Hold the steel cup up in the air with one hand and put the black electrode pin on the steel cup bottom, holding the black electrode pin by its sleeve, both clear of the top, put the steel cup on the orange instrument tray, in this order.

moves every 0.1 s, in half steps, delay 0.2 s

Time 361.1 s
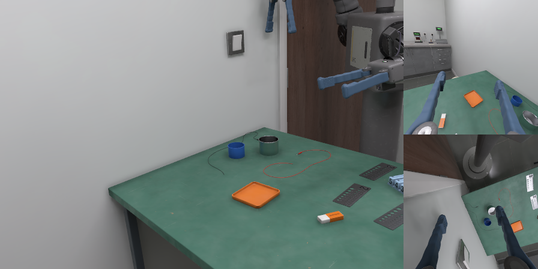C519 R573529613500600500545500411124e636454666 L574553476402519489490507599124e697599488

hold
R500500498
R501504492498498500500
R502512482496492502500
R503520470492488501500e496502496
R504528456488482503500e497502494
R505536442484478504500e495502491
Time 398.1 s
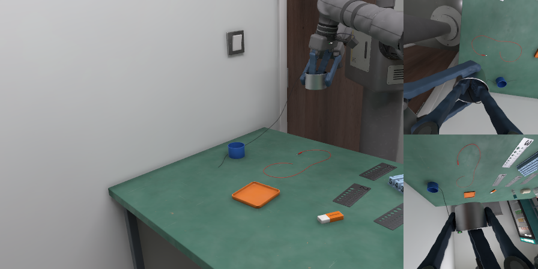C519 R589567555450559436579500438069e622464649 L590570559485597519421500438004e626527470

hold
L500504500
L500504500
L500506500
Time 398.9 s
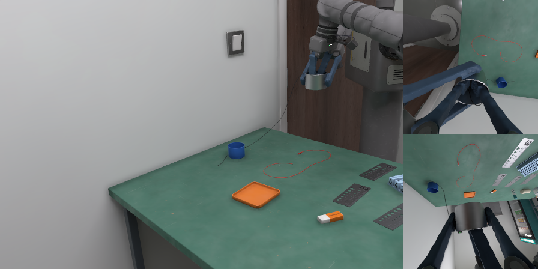C519 R589567555450559436579500438069e622464649 L589571559485597519421500438004e627528470

hold
hold
hold
hold
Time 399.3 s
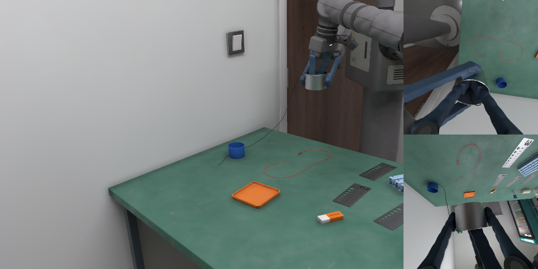C519 R589567555450559436579500438069e621464649 L590571559485597519421500438004e626528470

L500500500500500500507
hold
hold
hold
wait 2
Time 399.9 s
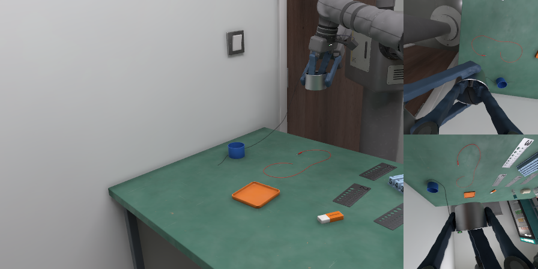C519 R589567555450559436579500438069e621464649 L589571559485597519421500438013e626528470

L500498498
L502484496
L507466493
L509444489
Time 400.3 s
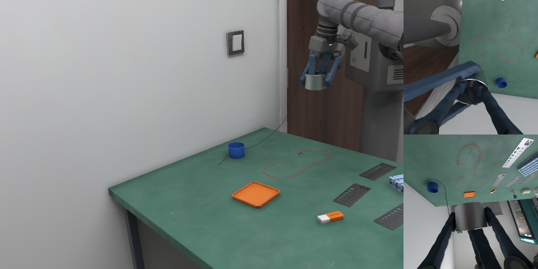C519 R589567554450559436579500438069e622464649 L590570559485597519421500438013e627528470

L509436487496498496500
L507438489489492489500
L505448492480486480540
L502462498474482475540
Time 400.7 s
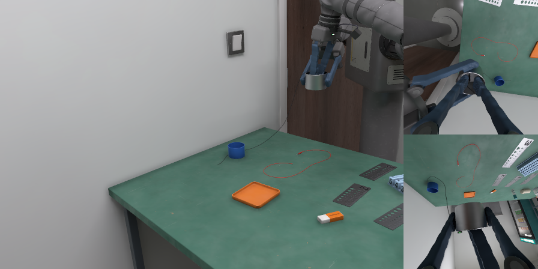C519 R589567555450559436579500438069e621464649 L591560556487598517422500437013e626523471

L498474502472480473540
L496488504474480475540
L493496505476484478540
L496500504483490486537
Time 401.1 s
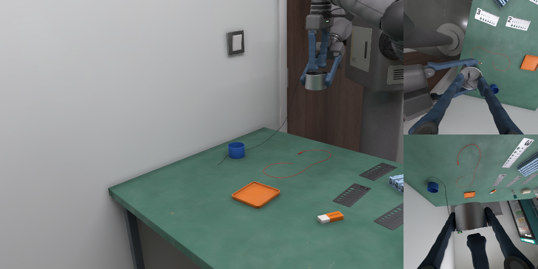C519 R589567555450559436579500438069e622464649 L591554556501600500430501428053e616514480

hold
hold
hold
hold
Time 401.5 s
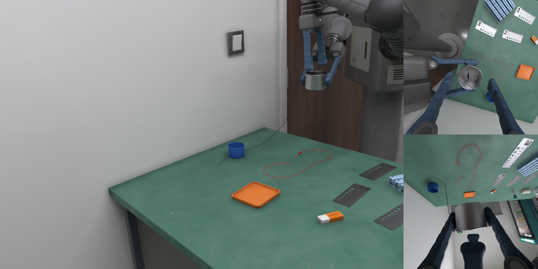C519 R589567555450559436579500438069e621464649 L591554557508599493434500425090e612511485

hold
hold
L502520500
L504538498
L504554498
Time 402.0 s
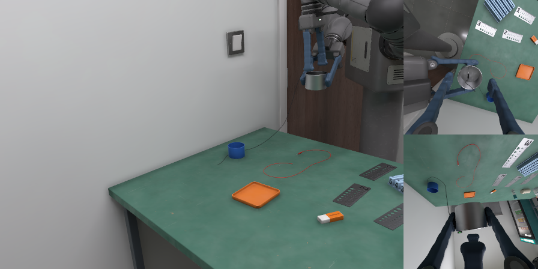C519 R589567555450559436579500438069e621464649 L590555557507599493434500425090e612511484

L504554498500498498496
L504548498
L502538498
L500524500
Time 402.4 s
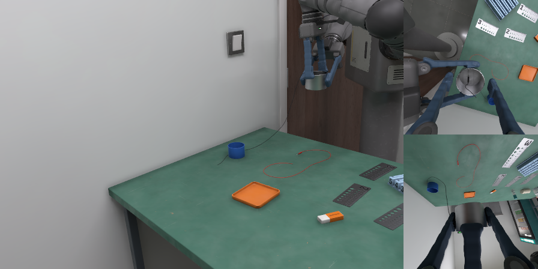C519 R589567555450559436579500438069e621464649 L591563557508599493434500425090e611516483

hold
L500502500
L500500500500502502474
hold
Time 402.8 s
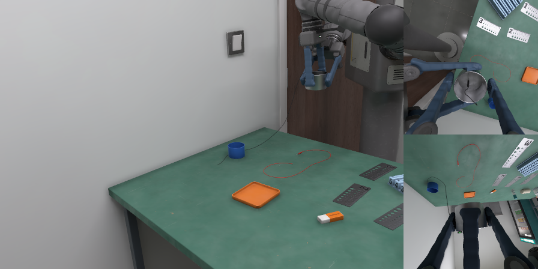C519 R589567555450559436579500438069e621464649 L591568556508599493434500425086e610518483

L500500500500500500500
hold
hold
hold
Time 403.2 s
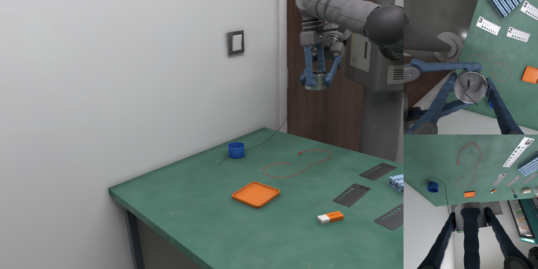C519 R589567554450559436579500438069e621464649 L591568556508599493434500425070e611518482

hold
hold
R500500500500500500520
hold
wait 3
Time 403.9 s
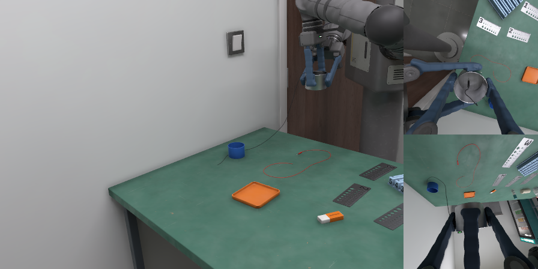C519 R589567554450559436579500438083e621464649 L591568556508599493434500425070e611518482

hold
hold
hold
hold
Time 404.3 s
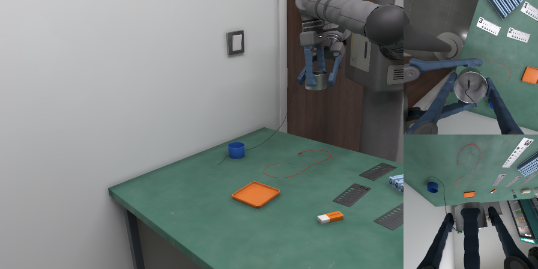C519 R589567554450559436579500438090e621464649 L591568556508599493434500425070e611518482

hold
hold
hold
L487496485
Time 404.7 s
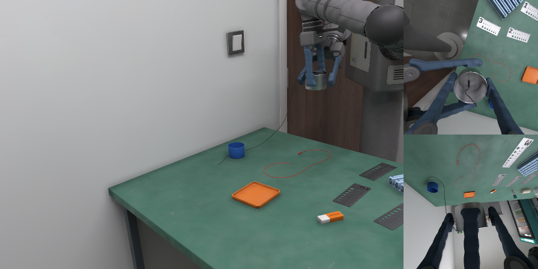C519 R589567554450559436579500438090e621464649 L591568556508599493434500425070e611518482

L475494468
L457488446
L448488431500504502500
L442494430500518502500
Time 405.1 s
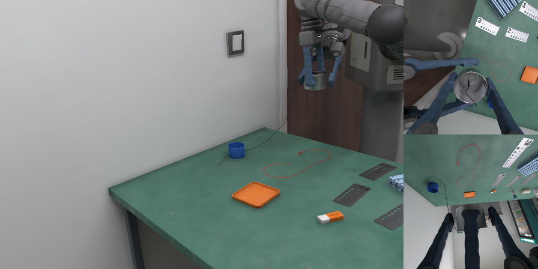C519 R589567554450559436579500438090e621464649 L589567553508599493434501425070e613518480

L442508434500534502500
L440522436498544502500
L438534434498548502500
L434546428498548502500
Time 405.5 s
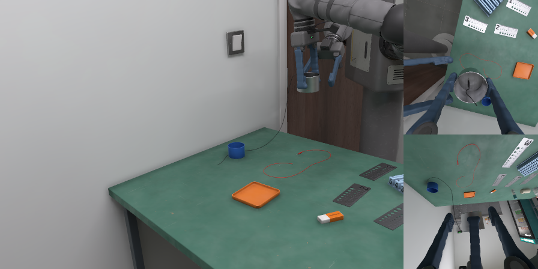C519 R589567555450559436579500438090e621464649 L578567541507600493425501434070e619518477

L431556423498548502500e515512487
L427564419498548502500
L425570417500548502500
L426576415500546502500
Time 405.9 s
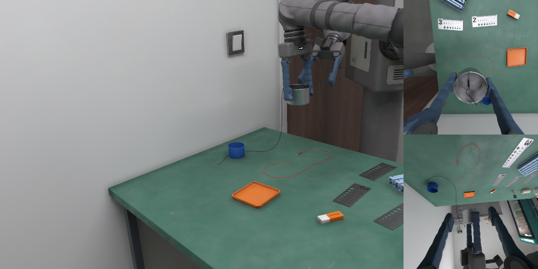C519 R589567554450559436579500438090e621464649 L567575529505599491409501459070e621520475

L426580415500546502500
L425582417498546502500
L427584417498546502500
L427586417498548504500
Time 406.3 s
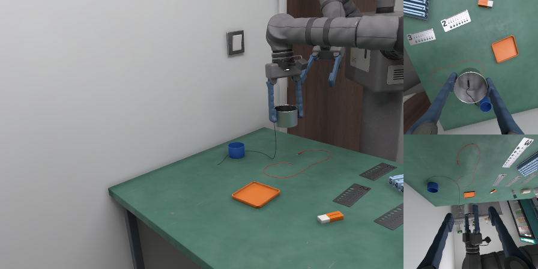C519 R589567554450559436579500438090e621464649 L553588514503600491401501486070e621526474

L429586417500548504500
L431582419500548504500
L435578422500548502500
L444570431500544502500
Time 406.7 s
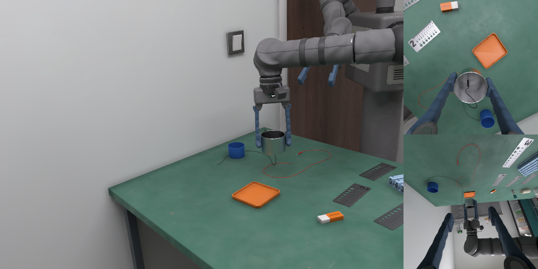C519 R589567554450559436579500438090e621464649 L540603499500600490401501515070e617531475

L451562439500542502500
L462550452500536504500
L469538461498530504500
L478526474498524502500
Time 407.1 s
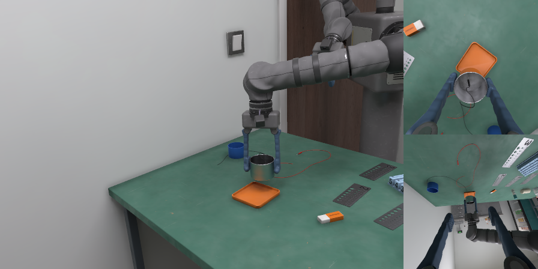C519 R589567554450559436579500438090e621464649 L531615487497600491409501540070e613536477

L484518480500518502500
L491510489
hold
hold
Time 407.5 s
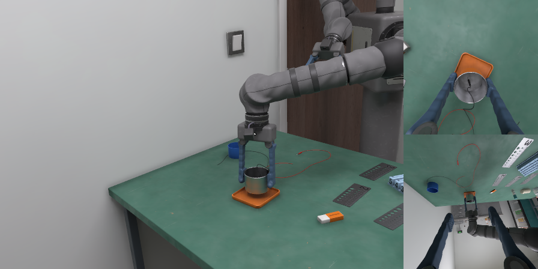C519 R589567554450559436579500438090e621464649 L527620482495600491415500553070e611538478

hold
L500502500
L500506500
L500510500
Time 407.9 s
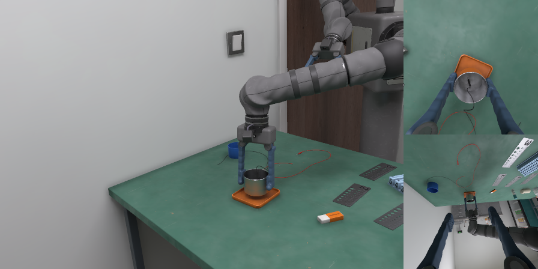C519 R589567554450559436579500438090e621464649 L527620482494599492416500554070e611538478

L498510502
L498510500
L500508500
L500508500
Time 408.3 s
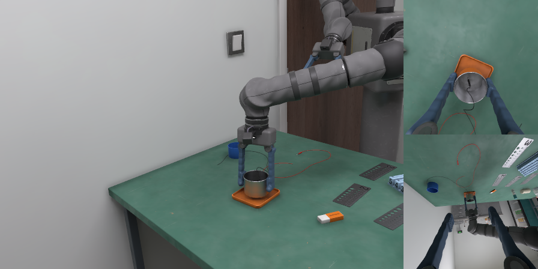C519 R589567554450559436579500438090e621464649 L526622482494599492416500553070e611539479

L500506500
L500506500
L500504500
L500504500
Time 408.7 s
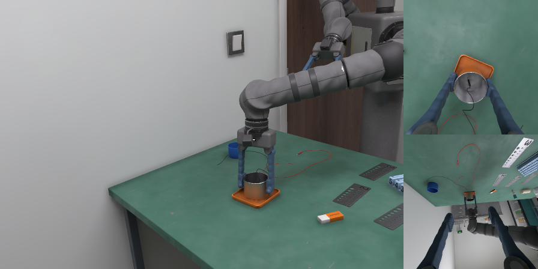C519 R589567554450559436579500438090e621464649 L526623482494599492416500553070e611540479

L500506500
hold
L500500500
hold
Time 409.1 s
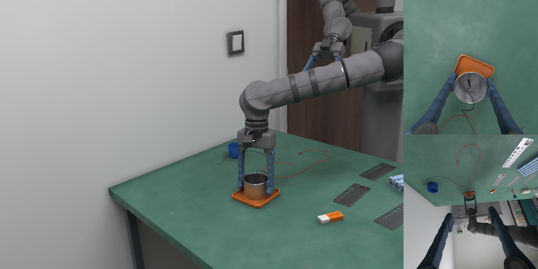C519 R589567555450559436579500438090e621464649 L526624482494599491415500553070e611540479

hold
hold
hold
hold
L500500500500500500522
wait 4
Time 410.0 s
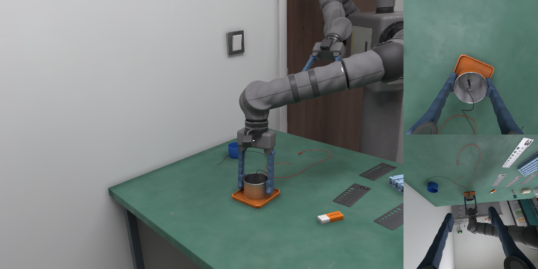C519 R589567554450559436579500438090e621464649 L526624482494599491416500553070e611540479

hold
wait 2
L502494500
L502472500
L500448500498502500500
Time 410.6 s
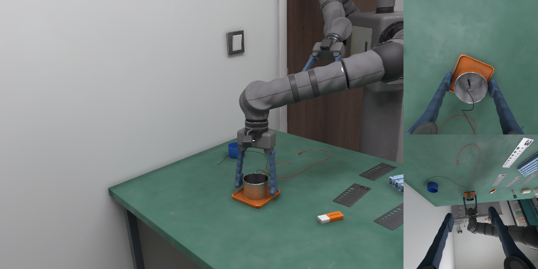C519 R589567554450559436579500438090e621464649 L526624482494599492416500553092e611540479

L500424500496504504500
L502416502491508507500
L508422505483516512500
L515434509476522518500
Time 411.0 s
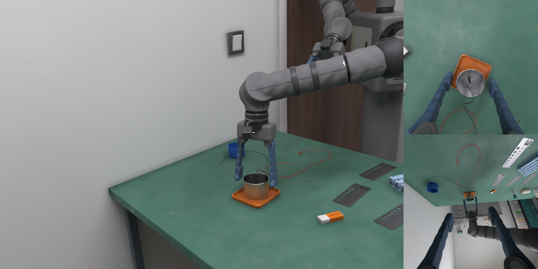C519 R589567555450559436579500438090e621464649 L526614482493599490416499555092e614535477

L525444516474526522500
L530450521474526522500
L530454523474524522500
L528458523476522520500
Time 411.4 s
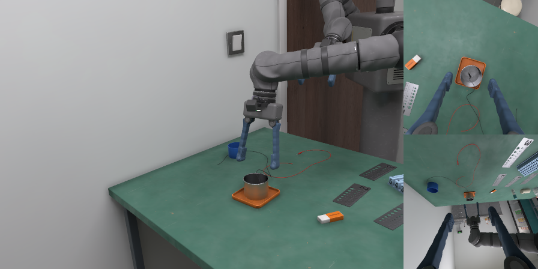C519 R589567554450559436579500438090e621464649 L530602484479595478424499566092e623531471

L524462518480518516500
L519470514485514513500
L509482509
hold
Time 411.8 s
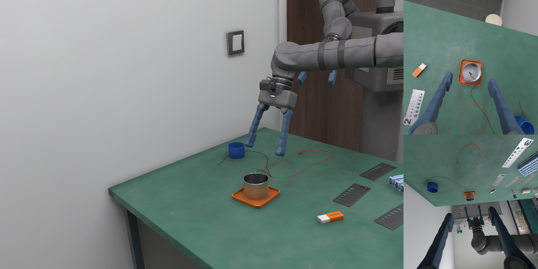C519 R589567554450559436579500438090e621464649 L535595487465588469434500575092e631531468

L500498500500502500500
L500500500
hold
hold
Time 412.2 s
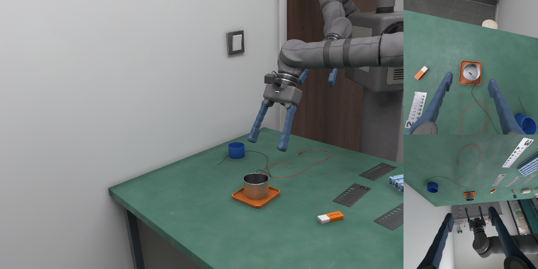C519 R589567554450559436579500438090e621464649 L535593488462587468436500577092e632531467

hold
hold
hold
hold
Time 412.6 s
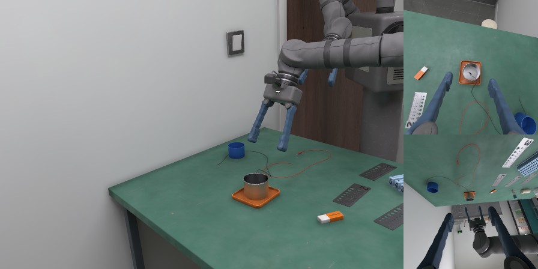C519 R589567554450559436579500438090e621464649 L535593488462587468436500577092e632531467

hold
hold
hold
hold
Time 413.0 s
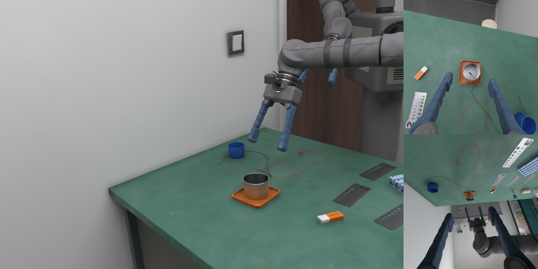C519 R589567554450559436579500438090e621464649 L535593488462587468436500577092e632531467

done
